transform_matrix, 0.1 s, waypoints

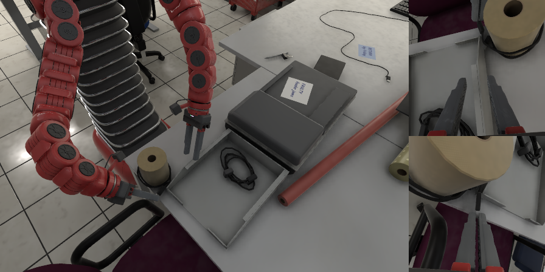R 675 -251 30, 38 54 -75, 80 20 56, 3. L 666 -86 92, 27 -45 -85, -96 -2 -29, 34. Camera 981 -352 730, -42 43 -80, 69 72 2
right matrix: -0.454 0.804 0.383 0.675 0.817 0.204 0.539 -0.251 0.356 0.558 -0.750 0.030; gripper: 0.003
left matrix: -0.112 -0.956 0.271 0.666 -0.892 -0.023 -0.452 -0.086 0.438 -0.292 -0.850 0.092; gripper: 0.034

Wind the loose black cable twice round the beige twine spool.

right matrix: -0.443 0.814 0.376 0.675 0.821 0.201 0.534 -0.252 0.359 0.545 -0.758 0.030; gripper: 0.000
left matrix: -0.113 -0.956 0.270 0.668 -0.892 -0.022 -0.452 -0.091 0.438 -0.292 -0.850 0.083
